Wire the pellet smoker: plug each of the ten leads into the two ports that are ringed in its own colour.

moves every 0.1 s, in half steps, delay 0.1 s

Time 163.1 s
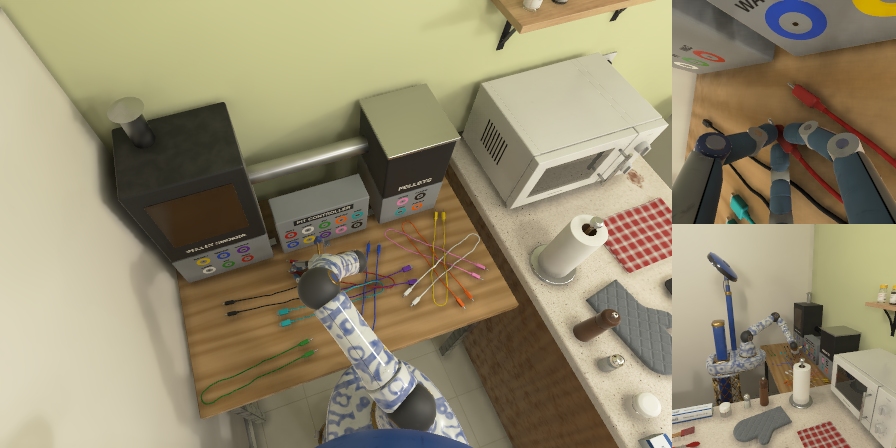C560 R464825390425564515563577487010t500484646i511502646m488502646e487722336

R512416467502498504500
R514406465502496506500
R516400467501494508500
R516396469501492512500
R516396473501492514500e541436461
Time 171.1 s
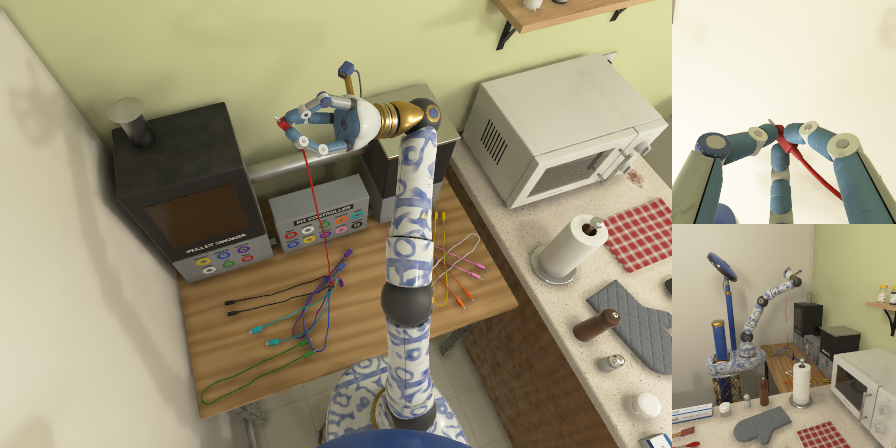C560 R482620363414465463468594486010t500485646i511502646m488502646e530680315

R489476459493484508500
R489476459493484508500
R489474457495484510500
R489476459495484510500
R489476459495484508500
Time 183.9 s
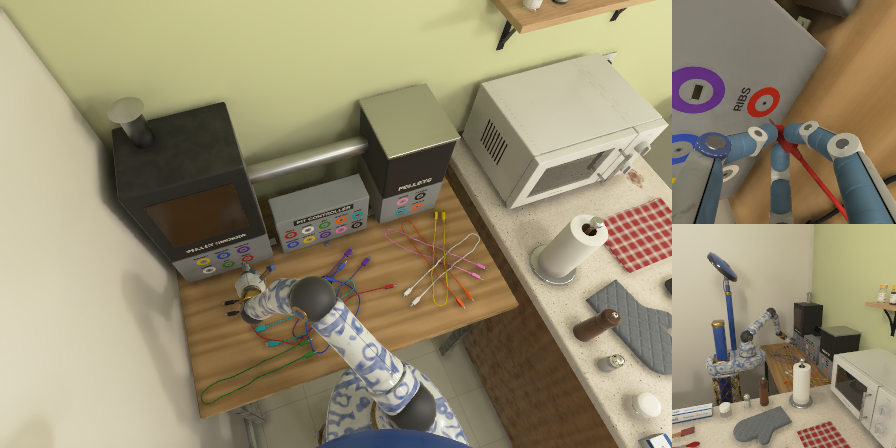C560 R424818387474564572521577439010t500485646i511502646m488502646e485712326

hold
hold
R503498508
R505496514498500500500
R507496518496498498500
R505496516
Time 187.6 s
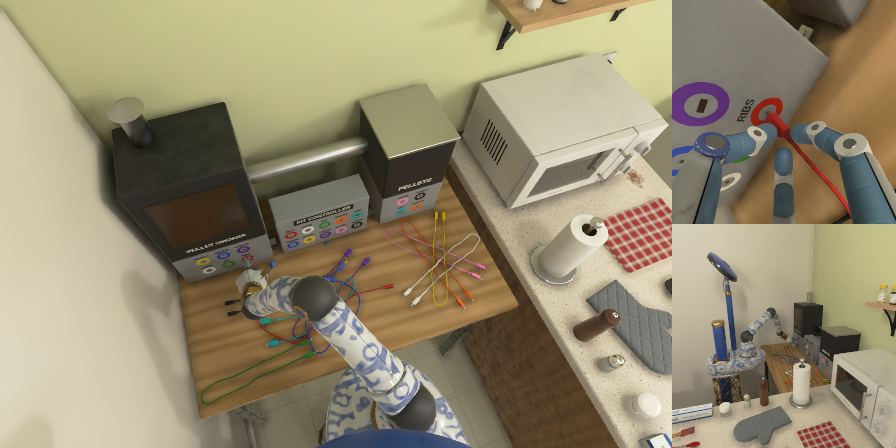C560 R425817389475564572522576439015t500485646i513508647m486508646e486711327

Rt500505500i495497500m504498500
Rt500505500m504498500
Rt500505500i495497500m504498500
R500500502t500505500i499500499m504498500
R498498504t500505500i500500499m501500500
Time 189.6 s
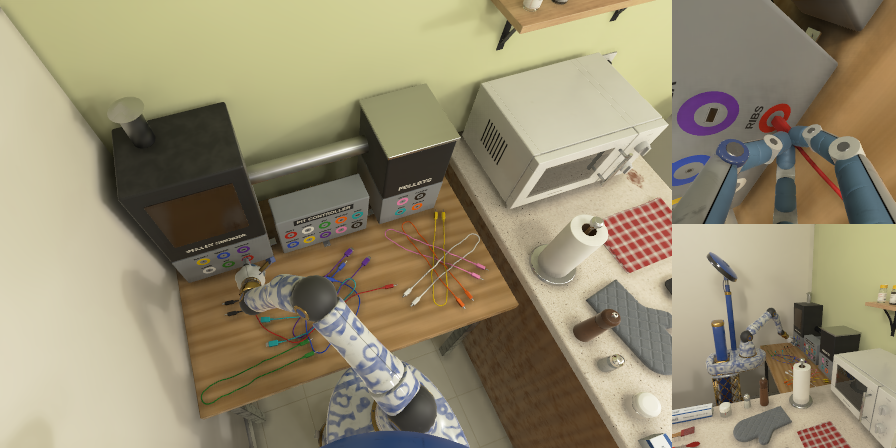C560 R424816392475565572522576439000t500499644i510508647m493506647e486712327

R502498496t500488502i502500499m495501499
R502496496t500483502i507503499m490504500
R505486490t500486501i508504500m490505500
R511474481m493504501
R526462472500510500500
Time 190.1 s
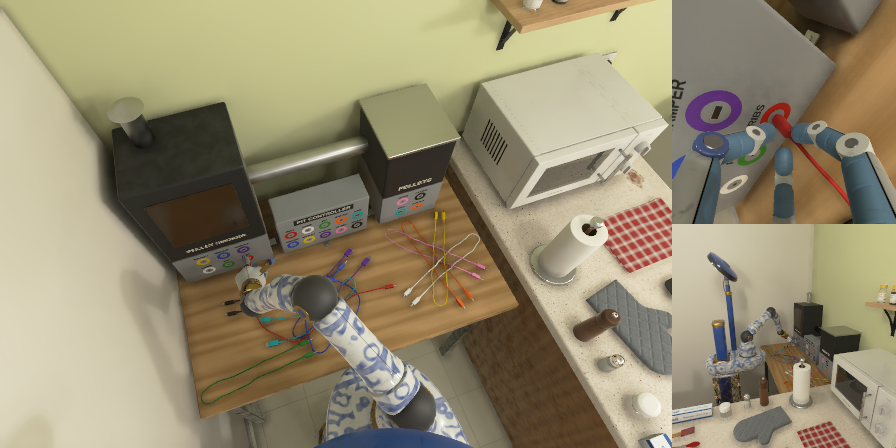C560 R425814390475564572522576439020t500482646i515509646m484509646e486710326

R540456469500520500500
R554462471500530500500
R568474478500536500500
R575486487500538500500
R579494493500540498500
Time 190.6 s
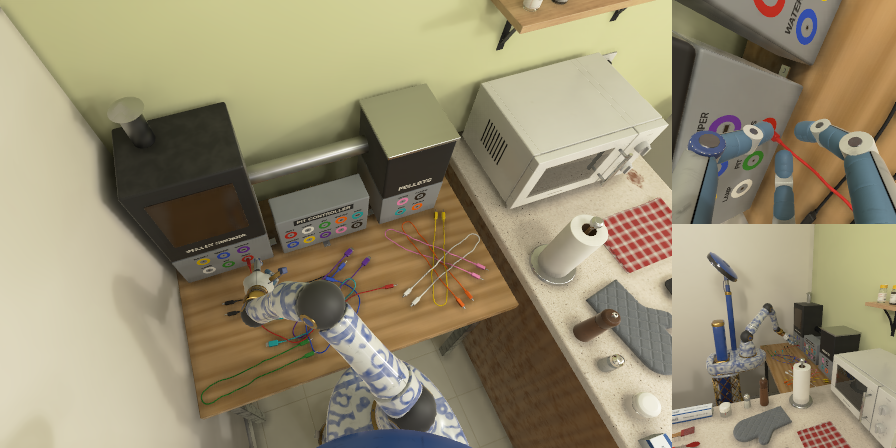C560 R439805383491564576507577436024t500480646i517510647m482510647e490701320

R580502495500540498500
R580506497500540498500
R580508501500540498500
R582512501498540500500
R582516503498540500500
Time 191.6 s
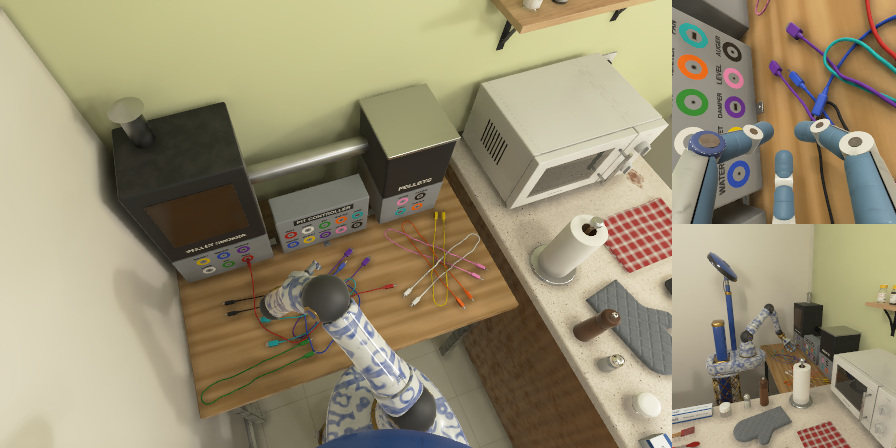C560 R482811384542564564464577447024t500480646i517510647m482510647e492701323

R537532512498520498500
R523528512e502522524
R512516507500502500500
hold
R500500500
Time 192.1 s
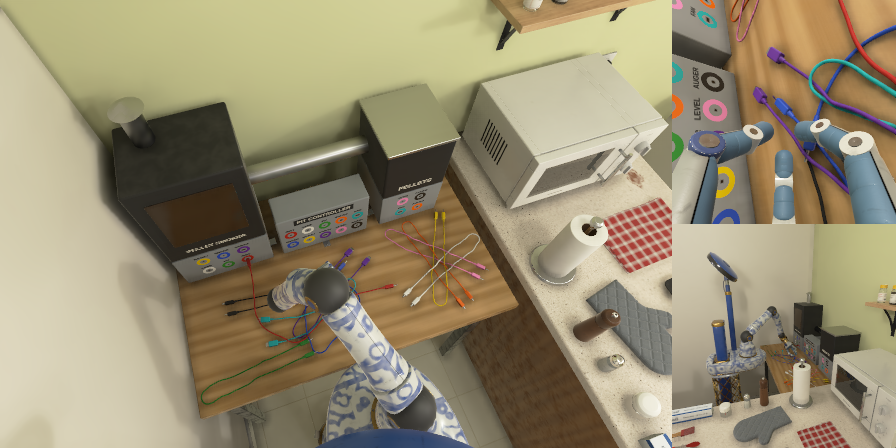C560 R490818386550564558458577451024t500480646i517510647m482510647e492707329

hold
R502500502
R509500511t500504498i494497497m506497497
R521504521t500501500i499500500m501499500
R530508530500498502500t500505498i493496497m507496497
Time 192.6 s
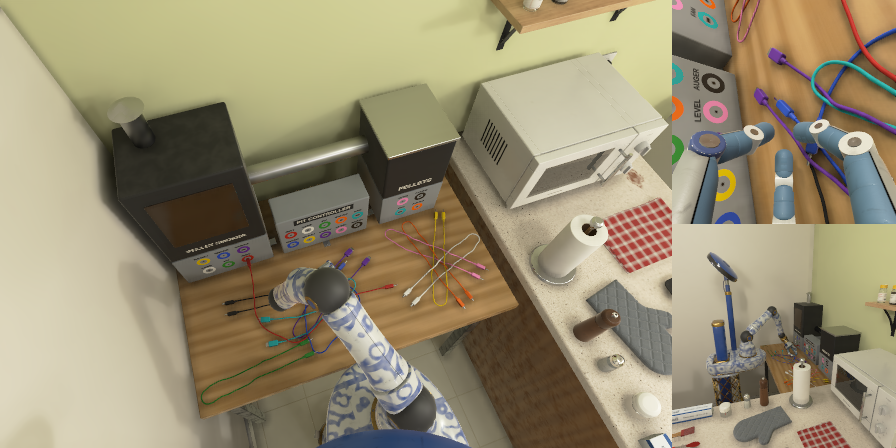C560 R491818388550564558458577451019t500482645i515509645m485509645e493707330

R532514534t500511495i486492492m514492492
R530518530500498500500t500498501i503501501m498501501
R524522526m493504504
R517528519i509505505
R513532513
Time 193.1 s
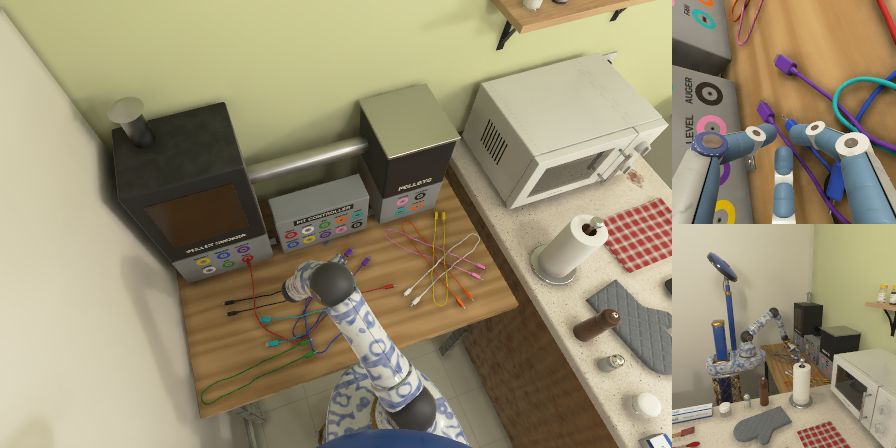C560 R498823395549564559459577451018t500482646i514508645m486508646e495710334

R508528507
R504520502
R500512500
R502508502i500502500m499504501
Rm499506502
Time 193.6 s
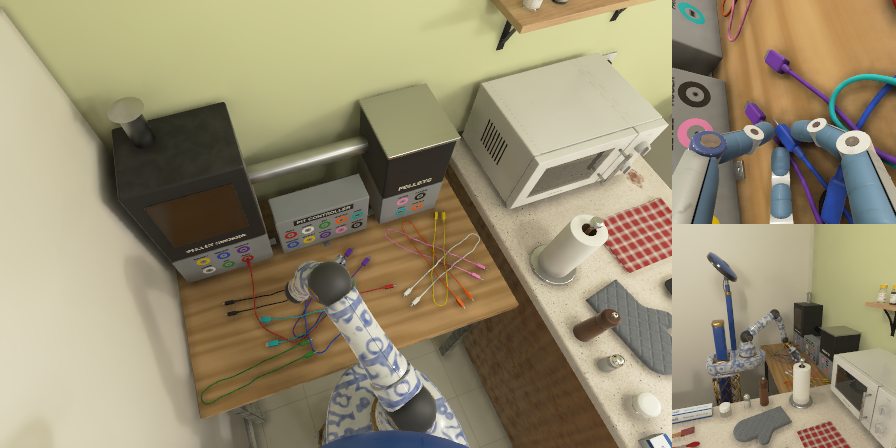C560 R499828396549564559459577451019t500481646i516506646m485505645e494714336

Ri500504501m498507502
Rt500504500i499502501m511498499
Ri486495497m517494494
Ri478491490
Rm518494489
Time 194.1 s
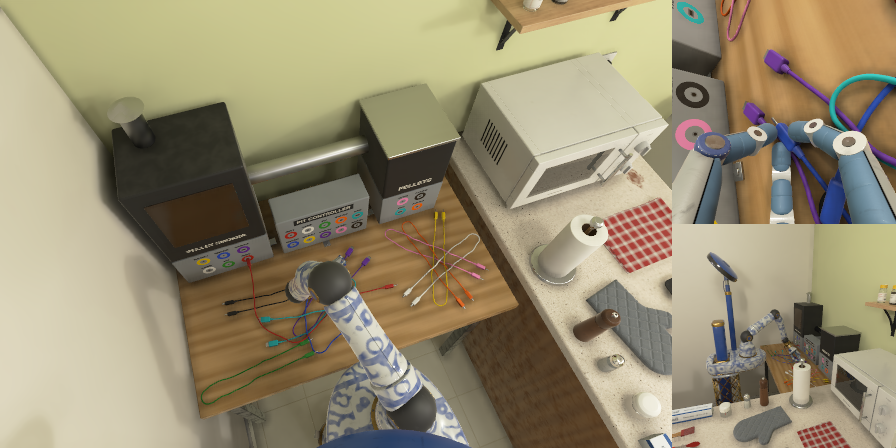C560 R500828397549564559459577451010t500484646i514504646m491501644e494714337

Rm526495484
Ri483496491
Ri482497491m525498485
Ri480497491
Ri480497490m523498486
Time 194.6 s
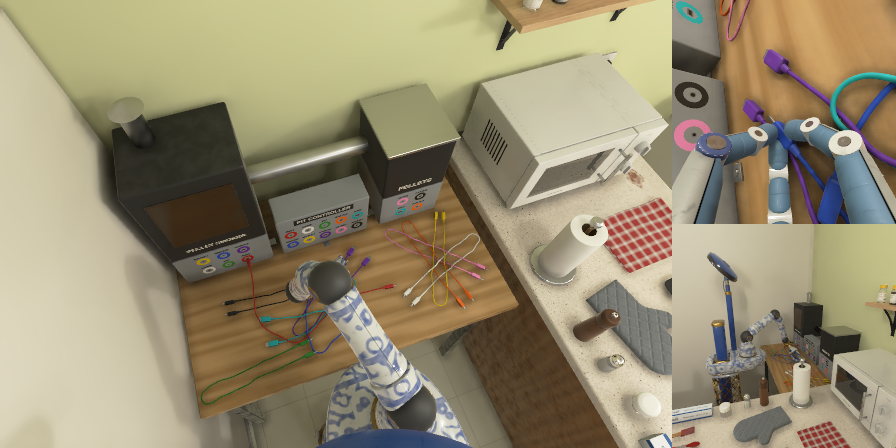C560 R500829397549564559459577451009t500485647i514501646m492498643e494715337

hold
hold
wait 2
R502486494
R505468486
R505446480
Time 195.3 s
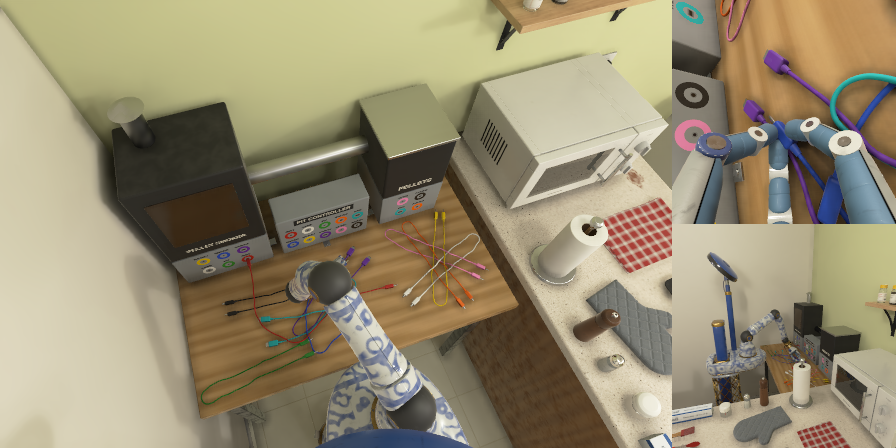C560 R500828396549564559459577451009t500485647i514501646m492498643e494714336

R506430474500498500500
R504414470502496498500
R504404468504494496500
R500398470504492496500
R498396472504490496500
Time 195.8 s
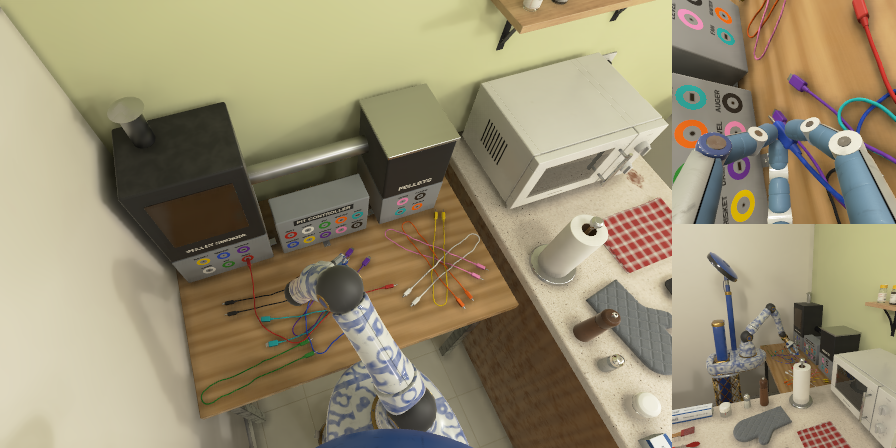C560 R501808389548563561461578451009t500485647i514501646m492498643e500697326

R492396475506488494500
R489396477506486494500
R487396479508486495500
R485396481508486495500
R483396485508486495500
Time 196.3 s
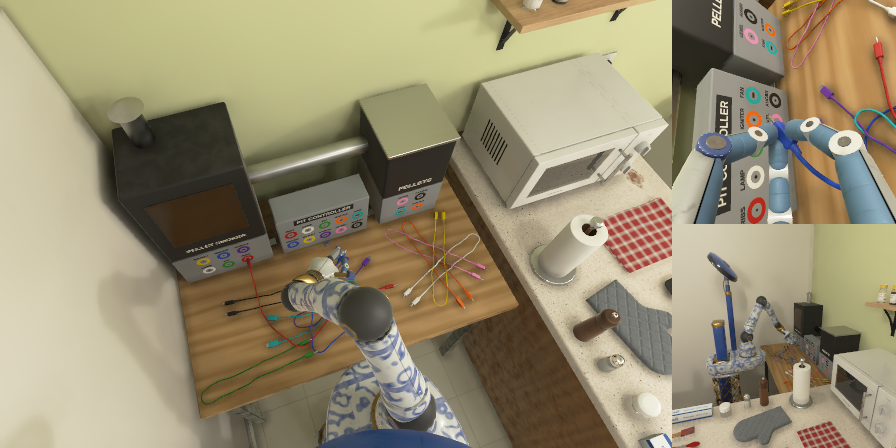C560 R499780383542558570470582451009t500485647i514501646m492498643e512681307

R481398487508484495500
R479396487510484495500
R479396487510484495500
R477396488510482495500
R477398488510482497500
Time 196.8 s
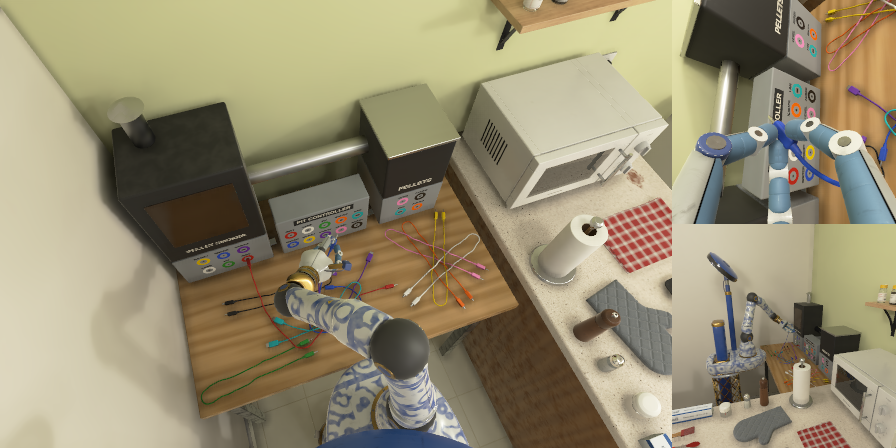C560 R493752379533550580481587454009t500485647i514501646m492498643e525673291

R475398490510482497500
R474398492510484497500
R474398492510484497500
R474398492510482499500
R472396492512482499500
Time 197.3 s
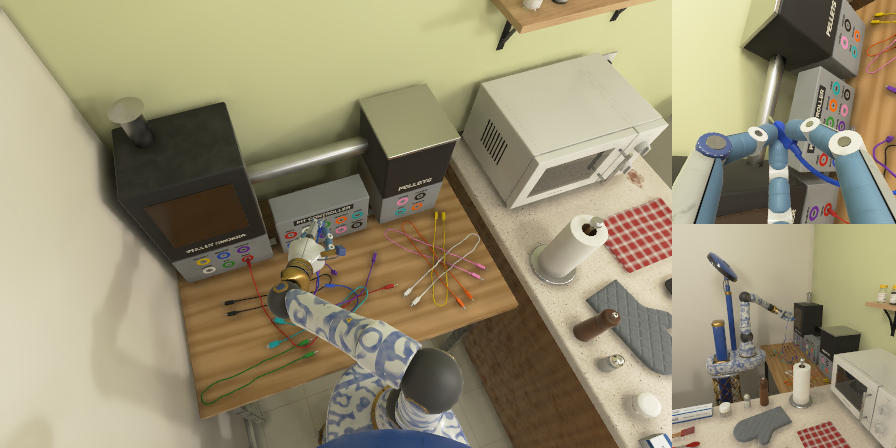C560 R486725377521542588490591459009t500485647i514501646m492498643e536671279

R474398492512482499500
R472398492512482499500
R474398494512482499500
R474398494512480499500
R474398494512480499500
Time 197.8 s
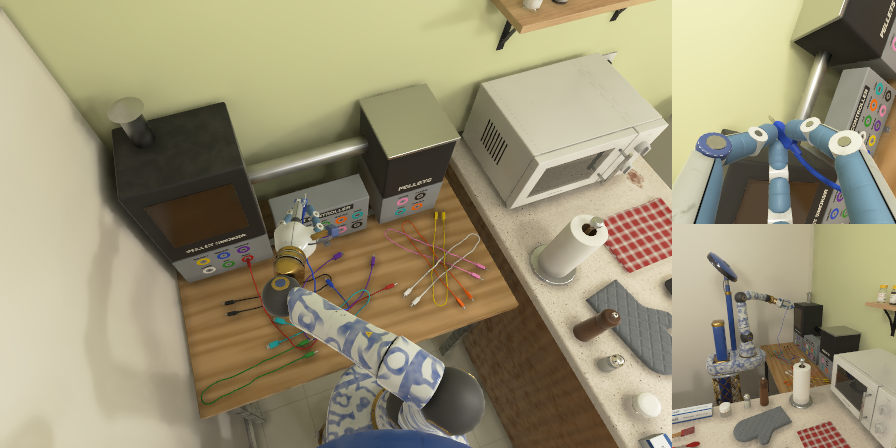C560 R479697375506533594498594467009t500485647i514501646m492498643e542671272

R474398494512482501500
R474398496512482501500
R474398496512482501500
R476396494512482503500
R476396494512482503500
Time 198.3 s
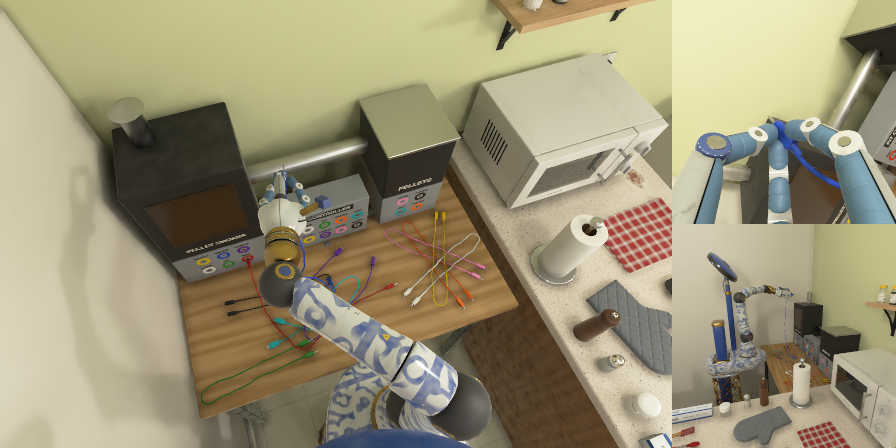C560 R471670374490524597503597476009t500485647i514501646m492498643e544672271

R478396497512482503500
R480396499512484503500
R482396497510484503500
R484396497510484503500
R486396499510486503500
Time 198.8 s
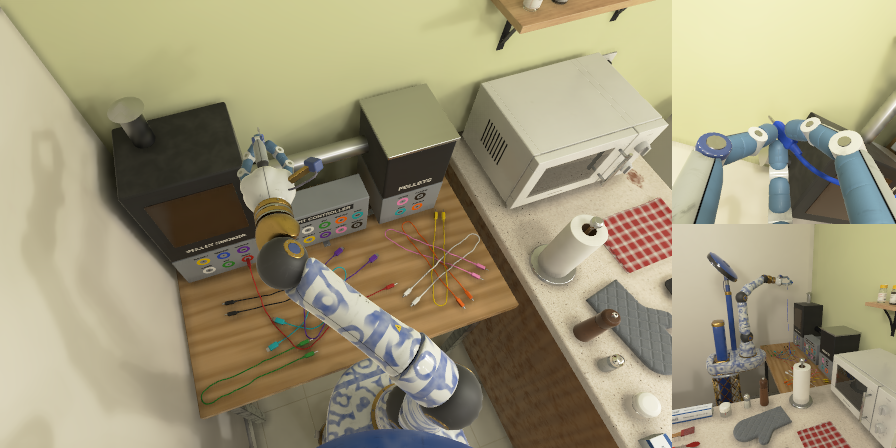C560 R465642372475515596504599485009t500485647i514501646m492498643e541671275

R490406499508490503500
R492418499506494502500
R496438500
R498458502
R500476502
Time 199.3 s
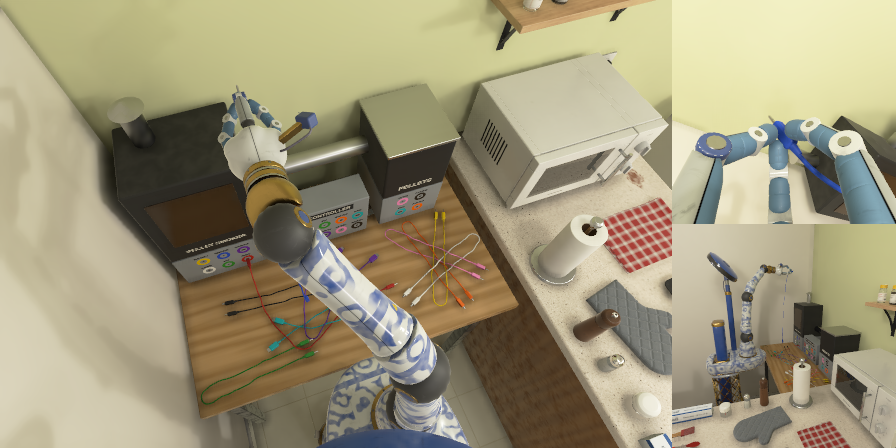C560 R462619372467510594504599490009t500485647i514501646m492498643e530672284

hold
hold
hold
hold
hold
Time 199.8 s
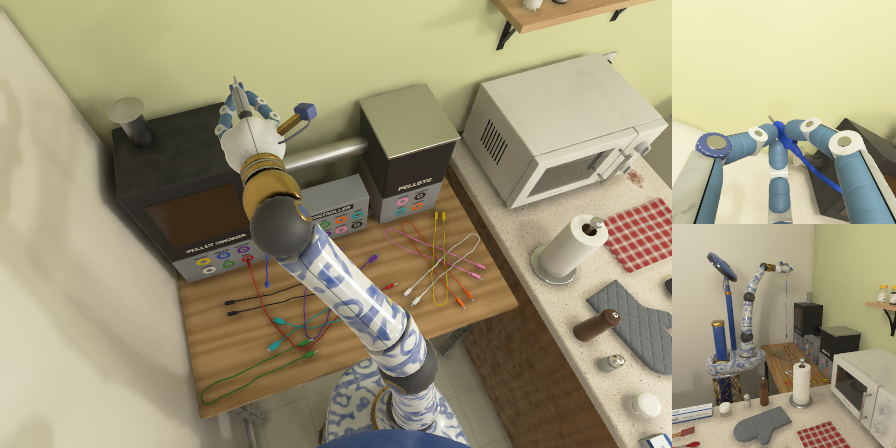C560 R462616372467509594503600491009t500485647i514501646m492498643e527672286

hold
hold
hold
hold
hold
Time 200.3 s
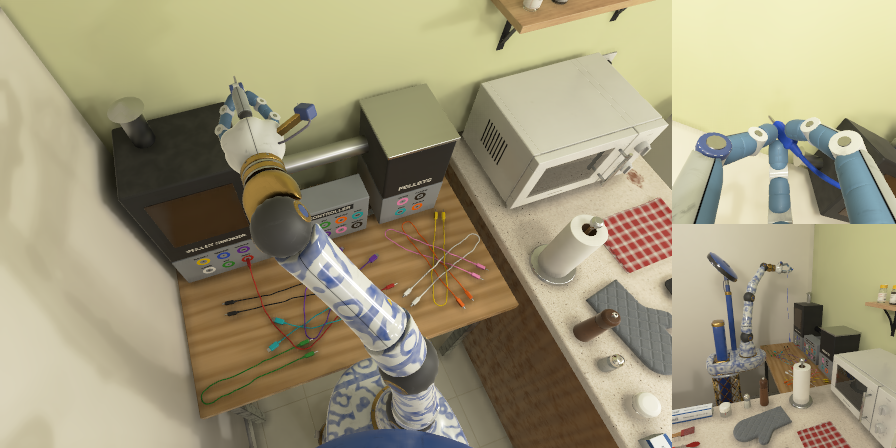C560 R462616372467509594503600491009t500485647i514501646m492498643e527672286

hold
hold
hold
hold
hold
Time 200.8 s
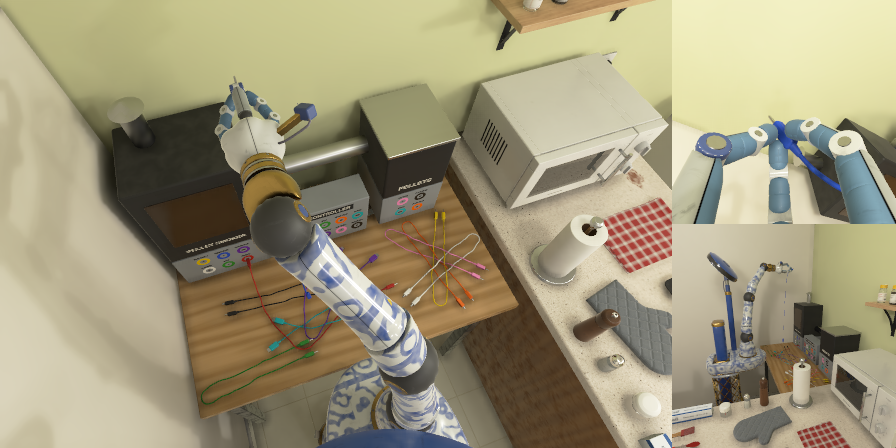C560 R462616372467509594503600491009t500485647i514501646m492498643e527672286

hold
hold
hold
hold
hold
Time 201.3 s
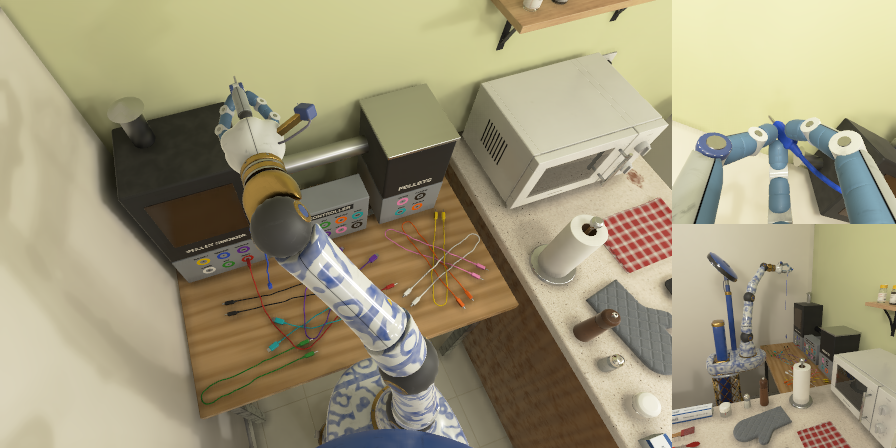C560 R462616372467509594503600491009t500485647i514501646m492498643e527672286

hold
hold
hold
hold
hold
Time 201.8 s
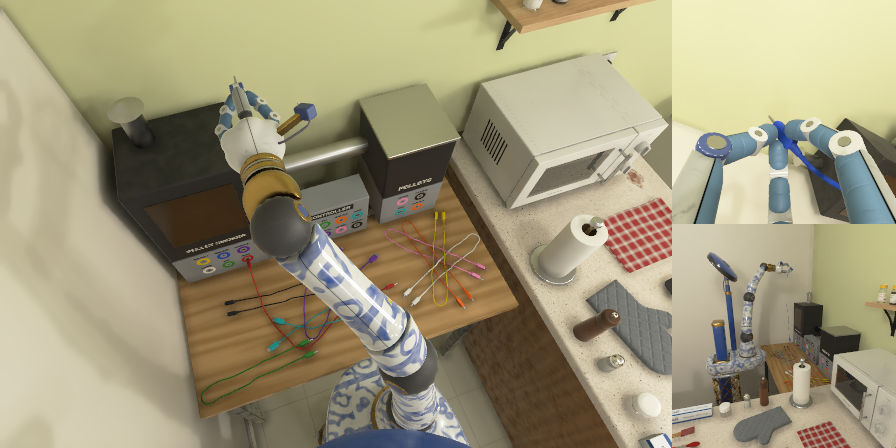C560 R462616372467509594503600491009t500485647i514501646m492498643e527672286

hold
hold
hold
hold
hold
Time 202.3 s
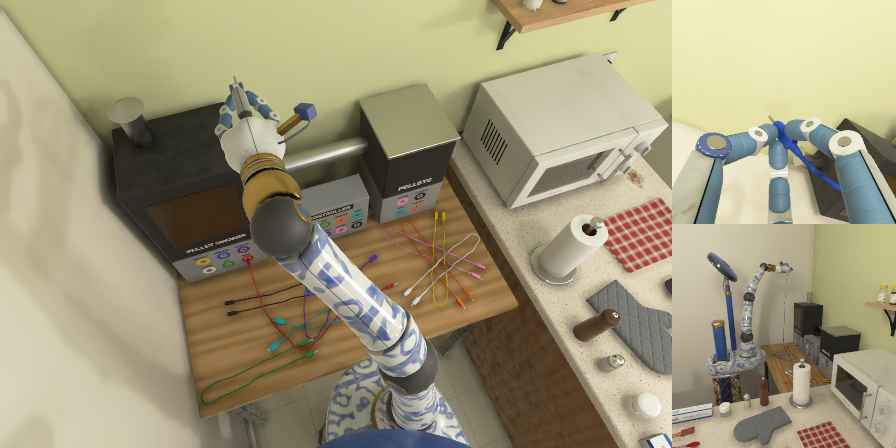C560 R462616372467509594503600491009t500485647i514501646m492498643e527672286

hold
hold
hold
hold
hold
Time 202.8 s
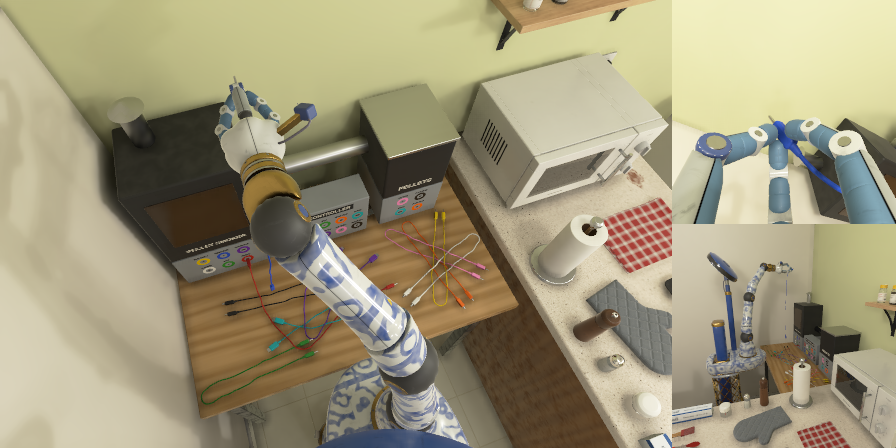C560 R462616372467509594503600491009t500485647i514501646m492498643e527672286

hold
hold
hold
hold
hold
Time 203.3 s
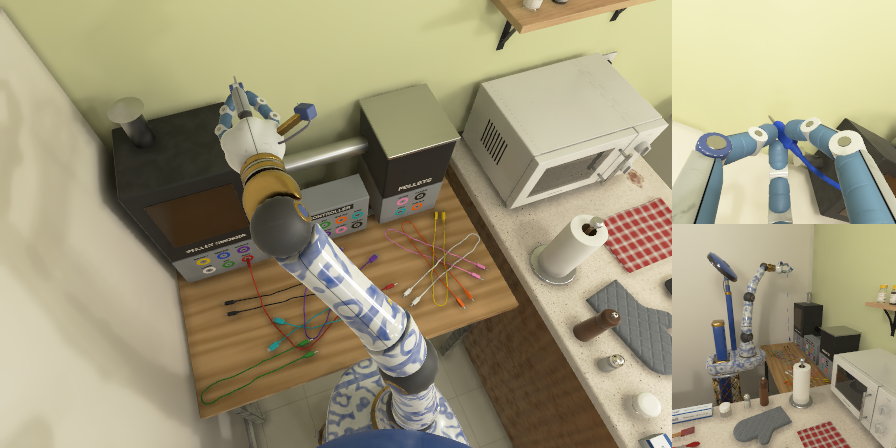C560 R462616372467509594503600491009t500485647i514501646m492498643e527672286

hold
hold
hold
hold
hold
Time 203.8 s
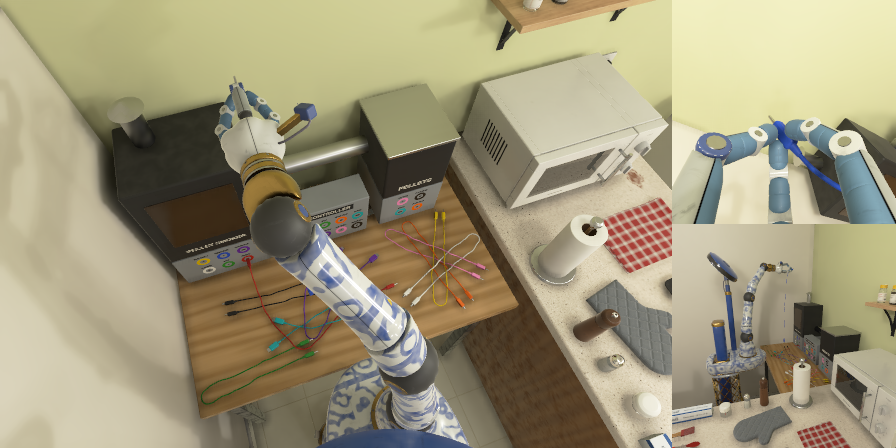C560 R462616372467509594503600491009t500485647i514501646m492498643e527672286

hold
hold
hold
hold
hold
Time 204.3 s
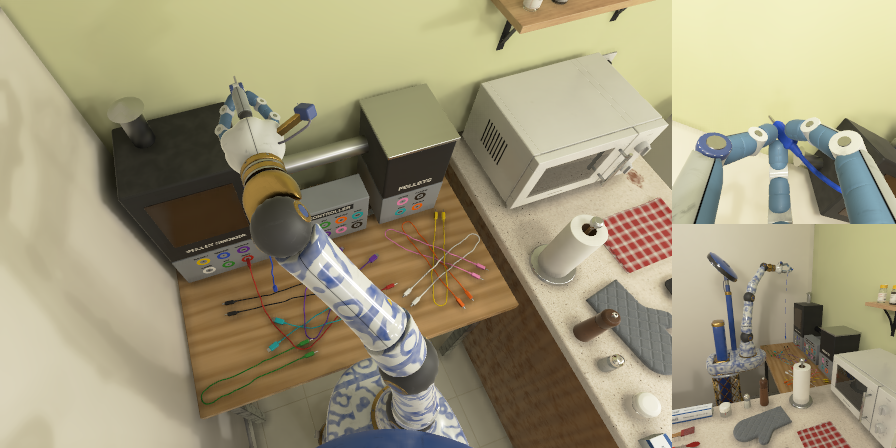C560 R462616372467509594503600491009t500485647i514502646m492498643e527672286

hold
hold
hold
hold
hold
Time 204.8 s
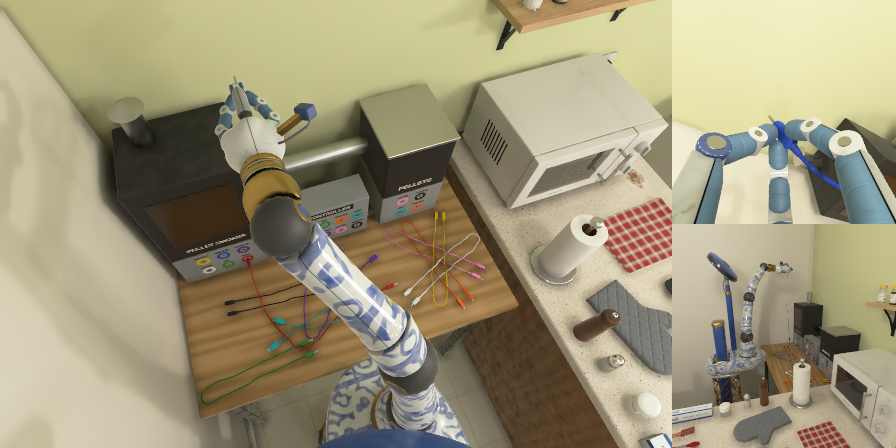C560 R462616372467509594503600491009t500485647i514502646m492498643e527672286

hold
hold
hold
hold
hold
